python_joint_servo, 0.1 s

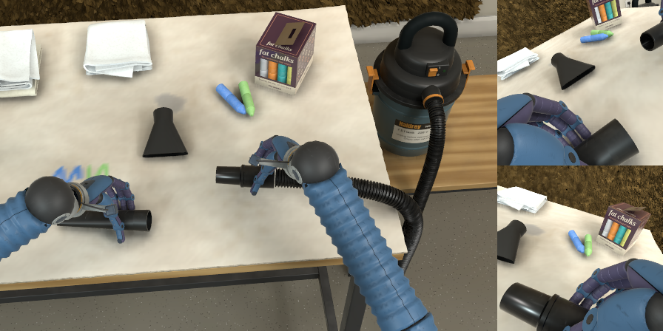R joints 67 52 -37 94 65 -74 48, 861 -386 76, 9 45 -89, 98 -20 0, 45, tips 14 15 146, 23 75 143, 6 75 143, -11 75 138. L joints 82 22 -64 95 56 -73 63, 808 -108 32, -7 -36 -93, -98 20 0, 61, tips 15 -3 143, 23 -79 142, 6 -79 142, -11 -80 138. Torso joints 249. Camera -174 -248 1420, 62 -7 -78, -10 -100 1
right.servo_j([1.177, 0.913, -0.648, 1.638, 1.139, -1.284, 0.843])
right.gripper.move(0.045)
right.move_thumb(0.014, 0.015, 0.146)
right.move_index(0.023, 0.075, 0.143)
right.move_middle(0.006, 0.075, 0.143)
right.move_ring(-0.011, 0.075, 0.138)
left.servo_j([1.426, 0.382, -1.125, 1.664, 0.970, -1.272, 1.099])
left.gripper.move(0.061)
left.move_thumb(0.015, -0.003, 0.143)
left.move_index(0.023, -0.079, 0.142)
left.move_middle(0.006, -0.079, 0.142)
left.move_ring(-0.011, -0.080, 0.138)
torso.move(0.249)

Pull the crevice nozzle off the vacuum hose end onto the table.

right.servo_j([1.179, 0.912, -0.649, 1.638, 1.138, -1.285, 0.841])
right.gripper.move(0.029)
right.move_thumb(0.016, 0.049, 0.144)
right.move_index(0.021, 0.049, 0.135)
right.move_middle(0.006, 0.062, 0.138)
right.move_ring(-0.010, 0.067, 0.136)
left.move_thumb(0.015, -0.003, 0.144)
left.move_middle(0.006, -0.080, 0.142)
left.move_ring(-0.011, -0.080, 0.137)
